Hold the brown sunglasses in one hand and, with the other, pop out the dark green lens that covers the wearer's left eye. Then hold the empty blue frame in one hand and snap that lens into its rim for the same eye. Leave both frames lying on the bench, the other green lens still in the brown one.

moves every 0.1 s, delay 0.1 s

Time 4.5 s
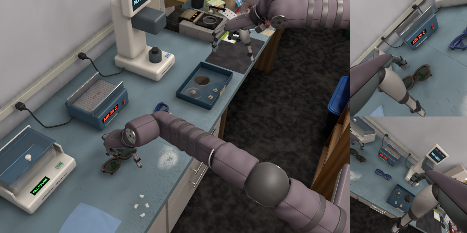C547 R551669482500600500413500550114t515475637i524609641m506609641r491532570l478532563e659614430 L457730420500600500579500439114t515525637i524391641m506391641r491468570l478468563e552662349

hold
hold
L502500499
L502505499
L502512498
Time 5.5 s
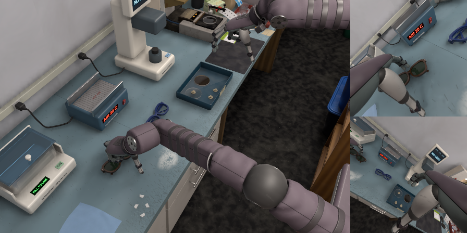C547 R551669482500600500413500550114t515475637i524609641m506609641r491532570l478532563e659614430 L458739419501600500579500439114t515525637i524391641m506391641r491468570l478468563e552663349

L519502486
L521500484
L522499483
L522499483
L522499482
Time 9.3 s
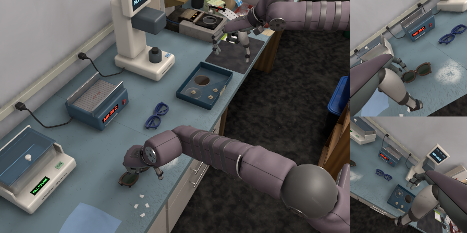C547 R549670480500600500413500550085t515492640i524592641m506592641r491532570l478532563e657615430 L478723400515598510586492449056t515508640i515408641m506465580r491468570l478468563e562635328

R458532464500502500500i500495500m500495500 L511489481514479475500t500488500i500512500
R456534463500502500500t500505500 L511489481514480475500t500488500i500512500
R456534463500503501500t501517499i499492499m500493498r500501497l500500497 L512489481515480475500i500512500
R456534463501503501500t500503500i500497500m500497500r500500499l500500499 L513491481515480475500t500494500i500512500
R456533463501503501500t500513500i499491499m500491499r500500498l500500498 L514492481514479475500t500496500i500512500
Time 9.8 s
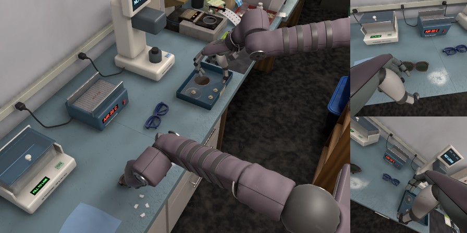C547 R531684466501600499415501553061t515505640i524581641m506582640r491532570l478532562e643618427 L484718394541582539591467473030t515491640i515427641m506465580r491468570l478468563e560636318

R456533463t499491500i500504500m500503501r500499502l500500502 L515494482514479475500t500496500i500512500
R456533464500502501500 L516496483514480475500t500494500i500505500
R456534464500502501500 L517498484514480475500t500492500i500505500
R457534464500503501500 L517500485514480475500t500489500
R457534463 L518502487514480475500t500496499i500507498l500500499
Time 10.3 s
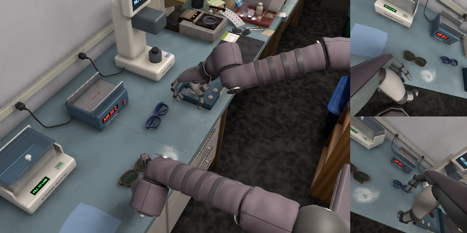C547 R513697452500600500417500555061t515504640i523580640m506580640r491532570l478532563e624625420 L490715388550556566581442489016t515484640i515441641m506465580r491468570l478468563e561635307

R457533464500503500500 L519503488514480475500t501482496i502520492m500500497r500500497l500500497
R456533464 L520504489515480475500t500495499i500504498m501500500r500500499l500500499
R456534465500503501500 L521505490514480475500t501483496i502512495m500500498r500500498l500500498
R457534465 L522506490514479476500t499505502i498488505m500500502r500500502l500500502
R461532467500502501500 L523507492514480476500i499490504
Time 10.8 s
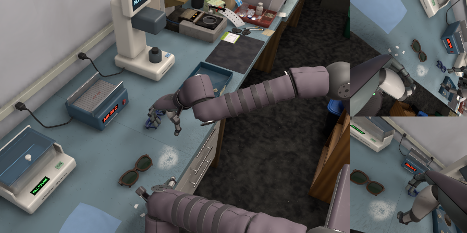C547 R491714435501600500419501559063t515502640i523581640m506581640r491532570l477532563e605641410 L497714383538518591553415494000t516468638i516453637m507465578r491468569l478468561e563635298

R465529471 L524507492514480476500
R472525477 L523507492514480475500
R477521481 L524507493514480475500
R484515486 L522506494513482478500
R489511490 L519504495511484481500
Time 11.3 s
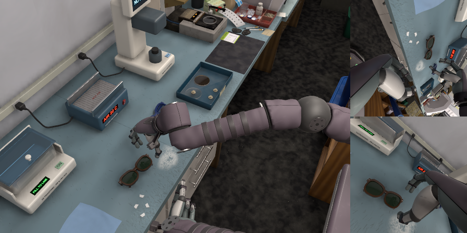C547 R476726422501600500420500560063t515502640i523581640m506581640r491532570l478532563e592662402 L505716381509489599522403487004t515473640i515443641m507465580r491468570l478468563e566634289

R494506495 L515503497509488486500
R499503498 L512502498506491489500
L508501499504495494500
hold
hold
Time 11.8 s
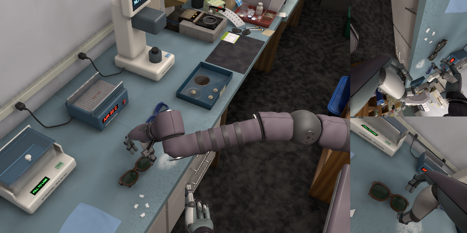C547 R473730420500600500420500560063t515502640i523581640m506581640r491532570l477532563e589671400 L510717379487476596504403477004t515473640i515443641m507465580r491468570l478468563e567635285

hold
L501499500
hold
hold
R504498501 L502499501
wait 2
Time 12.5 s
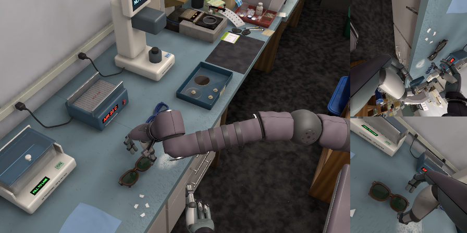C547 R473730420500600500420500560063t515502640i523581640m506581640r491532570l478532563e589670400 L510717379487476596504403476004t515473640i515443641m507465580r491468570l478468563e567635284

L501499501
hold
hold
R502504500
R502511500
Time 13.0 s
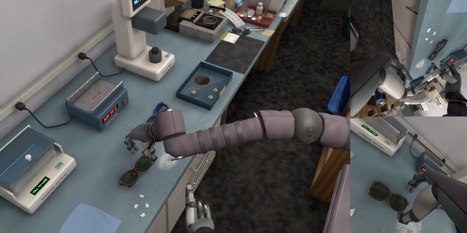C547 R473729420500600500420500560063t515502640i523581640m506581640r491532570l477532563e589669400 L510717379487476596504403476004t515473640i515443641m507465580r491468570l478468563e567635284

R501519500
R501522501
R501519501
R502514501
R502509500
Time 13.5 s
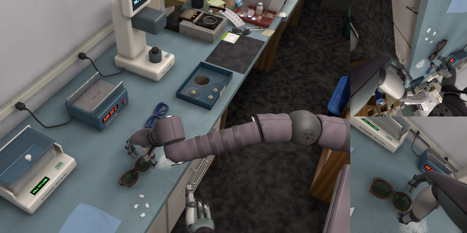C547 R473736420500600500420500560063t515502640i523581640m506581640r491532570l477532563e589672400 L510717379487476596504403476004t515473640i515443641m507465580r491468570l478468563e567635284

R502506500
R502503500
hold
hold
hold
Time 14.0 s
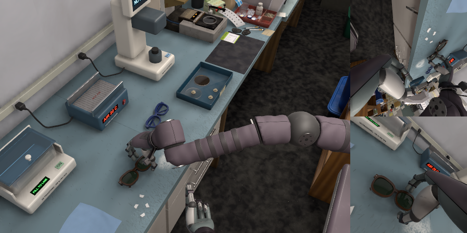C547 R473740420500600500420500560063t515502640i523581640m506581640r491532570l478532563e588672400 L510717379487476596504403476004t515473640i515443641m507465580r491468570l478468563e567635284

Rt500505500i500495500m500495500
hold
Rm500495500
Rt500503500i500496500m500495500
Ri500496500m500495500
Rt500502500i500496500m500495500
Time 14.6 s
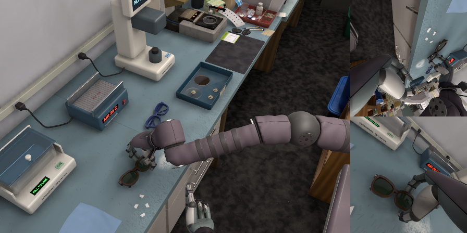C547 R473740420500600500420500560053t515507640i523576640m506575640r491532570l477532563e588672400 L510717379487476596504403476004t515473640i515443641m507465580r491468570l478468563e567635284

Rt500498500i500496500m500501500
Rt500498500i500496501
Rt500501500i500501500m500499500
Rt501520498i499494498m500490497r500501498l500500498
Rt502538493i498485495m500481494r500500496l500500497
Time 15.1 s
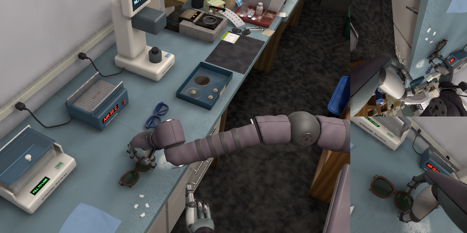C547 R473740420500600500420500560051t515506640i523572641m506574641r491532570l478532563e588672400 L510717379487476596504403476004t515473640i515443641m507465580r491468570l478468563e567635284

Rt504549486i498477492m500476490r500500496
Ri498477492r500500496l500501497
Rt503547486i498475492m499475490r500501496l500501497
R502498501l500501497
R502492501r500501497l500501497
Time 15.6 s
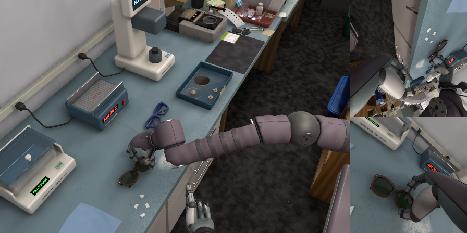C547 R473740420500600500420500560046t515510640i524571640m507572640r491533564l477533558e588672400 L510717379487476596504403476004t515473640i515443641m507465580r491468570l478468563e567635284

R503484501t504547485r500501497l500501497
R510474505
R520468511r500501497l500501497 L502499502
R532467520e525442516 L501499512
R542470527 L499500525e490508506
